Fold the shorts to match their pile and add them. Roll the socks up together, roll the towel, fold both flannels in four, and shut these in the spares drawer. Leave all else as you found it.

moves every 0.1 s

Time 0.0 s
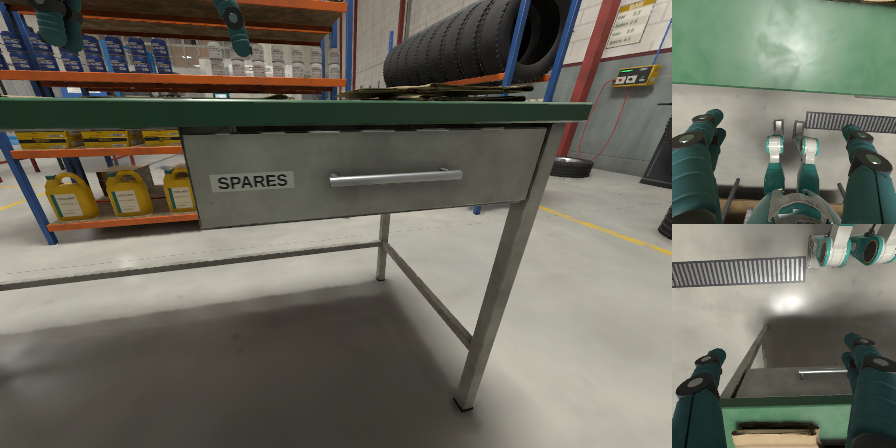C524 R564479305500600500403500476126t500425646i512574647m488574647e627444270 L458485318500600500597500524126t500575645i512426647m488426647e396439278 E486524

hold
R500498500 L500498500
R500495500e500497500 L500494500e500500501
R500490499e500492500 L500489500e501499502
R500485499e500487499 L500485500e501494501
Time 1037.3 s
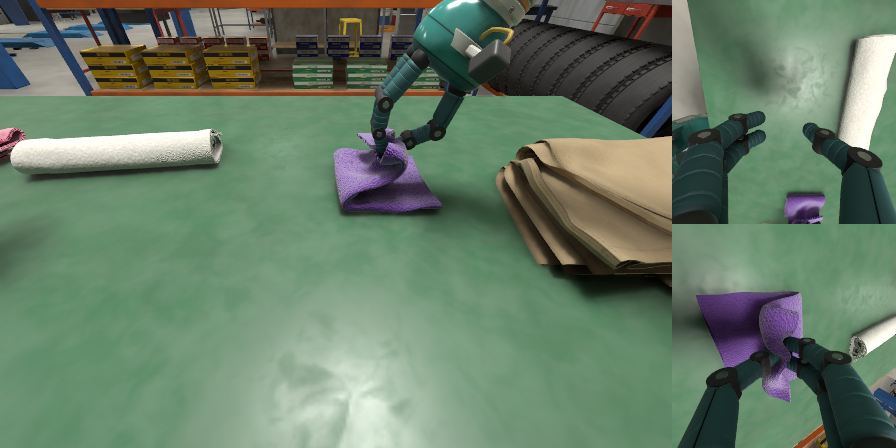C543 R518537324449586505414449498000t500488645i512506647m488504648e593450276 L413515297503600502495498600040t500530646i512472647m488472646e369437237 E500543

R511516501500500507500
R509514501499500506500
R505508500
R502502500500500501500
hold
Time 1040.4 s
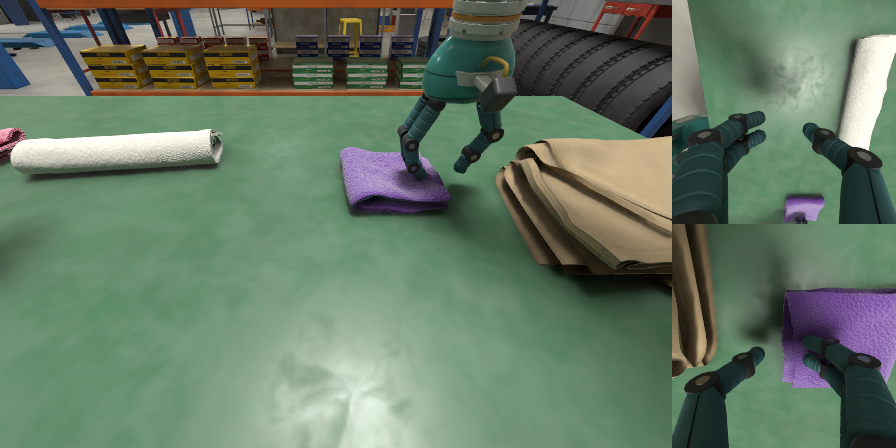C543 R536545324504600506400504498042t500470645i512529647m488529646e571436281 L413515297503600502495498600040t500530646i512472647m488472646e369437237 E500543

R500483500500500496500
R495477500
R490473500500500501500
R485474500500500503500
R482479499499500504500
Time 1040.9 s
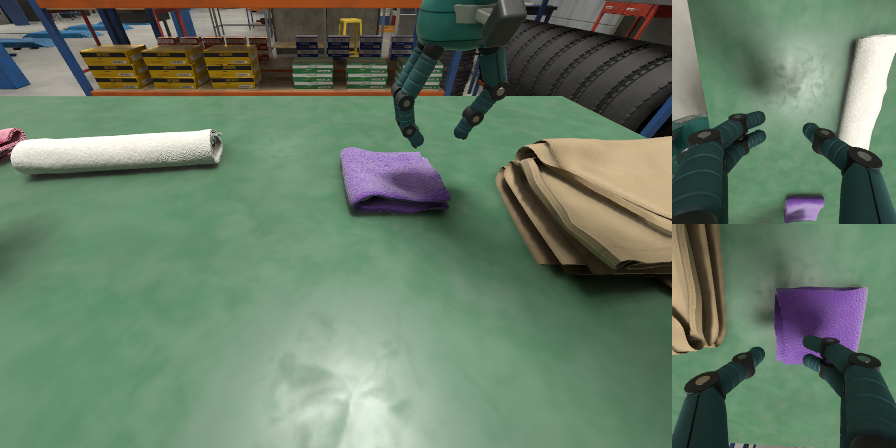C543 R531532324504600507400504498042t500470645i512529647m488529646e570429278 L413515297503600502495498600040t500530646i512472647m488472646e369437237 E500543

R487488499499500503500
R496496500
hold
hold
R504494498
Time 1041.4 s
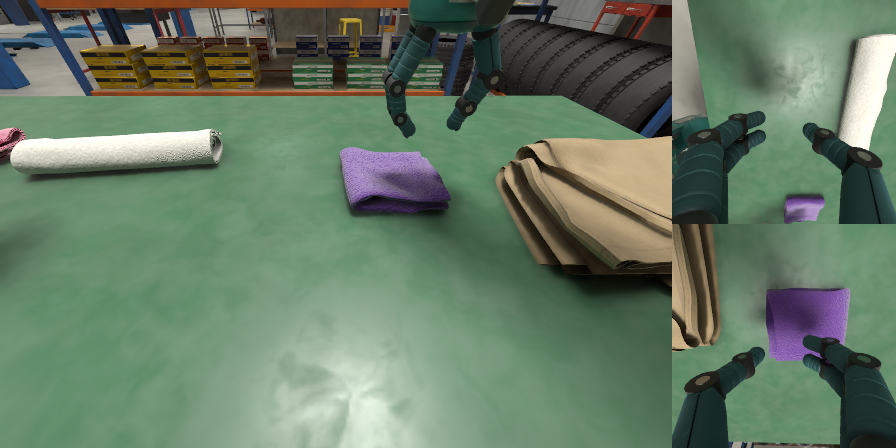C543 R529529324502600506400502498042t500470645i512529647m488529646e570428278 L413515297503600502495498600040t500530646i512472647m488472646e369437237 E500543

R507487496
R510483495
R511482495
R511481494
R510481494
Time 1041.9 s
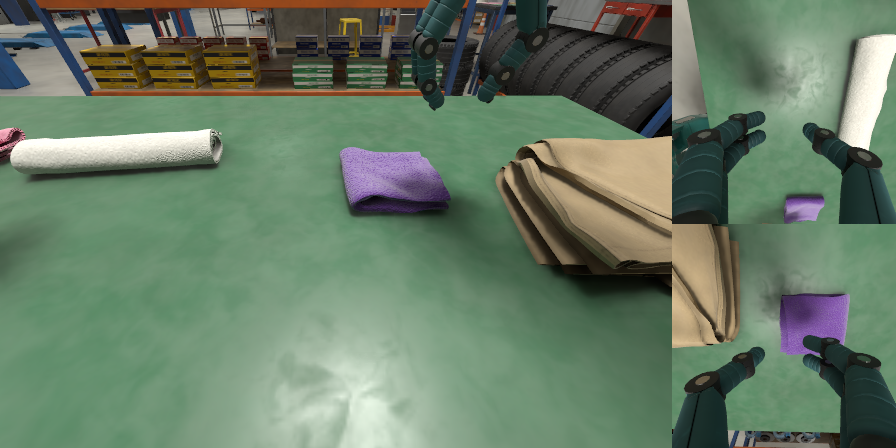C543 R534520321501600506400502498042t500470645i512529647m488529646e576421273 L413515297503600502495498600040t500530646i512472647m488472646e369437237 E500543

R510483495
R509486495
R505492497
hold
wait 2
R500500500
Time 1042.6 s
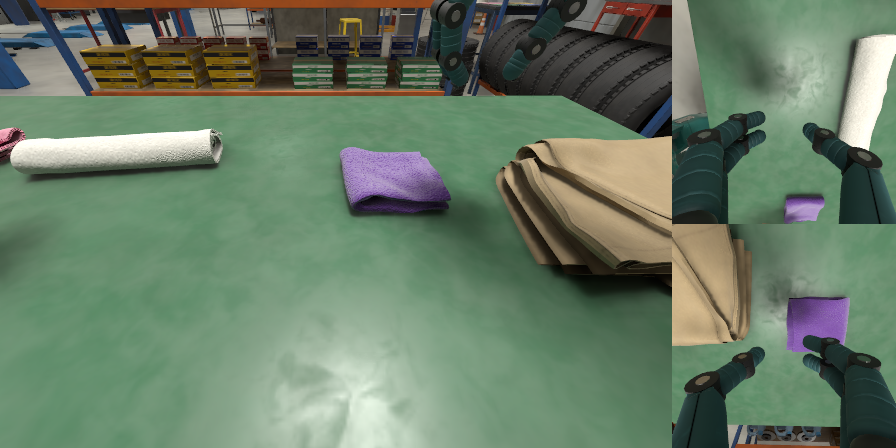C543 R537515319502600506400502498042t500470645i512529647m488529646e580418270 L413515297503600502495498600040t500530646i512472647m488472646e369437237 E500543

B498503495
B494507485
B489511474
B485515464
B481520454
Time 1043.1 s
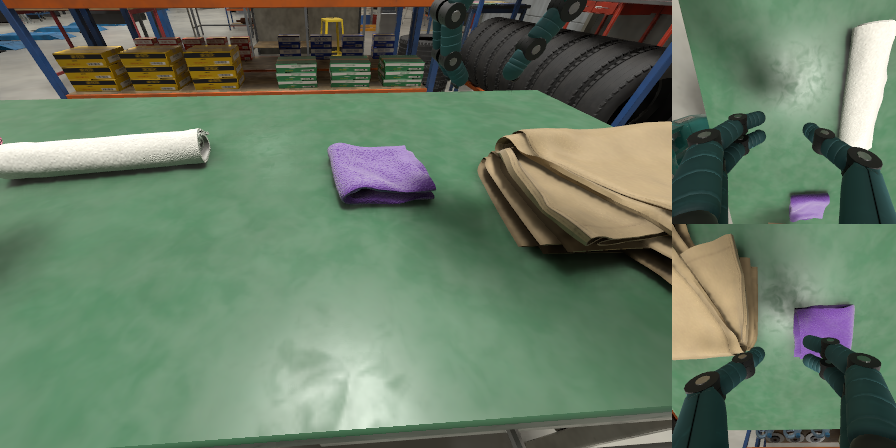C543 R537515319502600506400502498042t500470645i512529647m488529646e580418270 L413515297503600502495498600040t500530646i512472647m488472646e369437237 E500543

B478523446
B476527439
B474530433
B472532428
B471533424
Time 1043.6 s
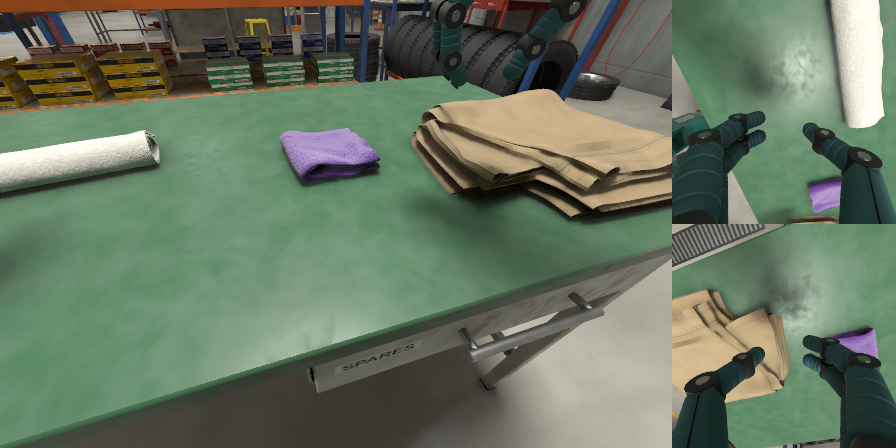C543 R537515319501600506400502498042t500470645i512529647m488529646e580418270 L413515297503600502495498600040t500530646i512472647m488472646e369437237 E500543

B470533423
B470534423
B471534424
B472532426
B473530431
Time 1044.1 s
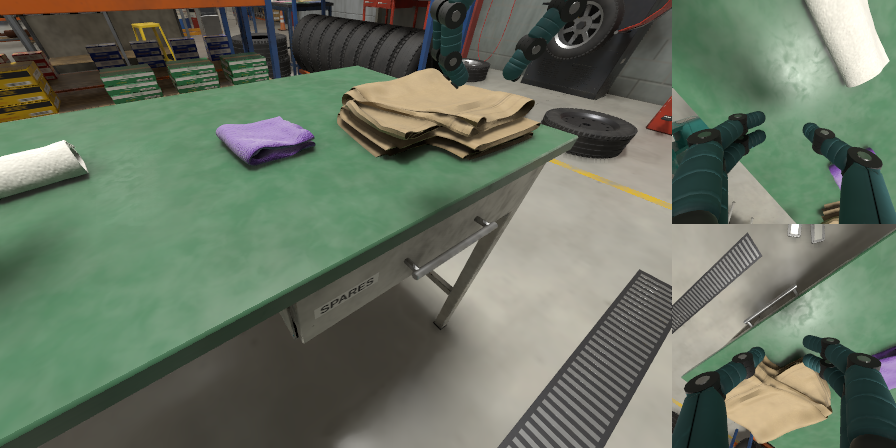C543 R537515319501600506400502498042t500470645i512529647m488529646e580418270 L413515297503600502495498600040t500530646i512472647m488472646e369437237 E500543

B475527438
B478524444
B481521451
B484517461
B488512471
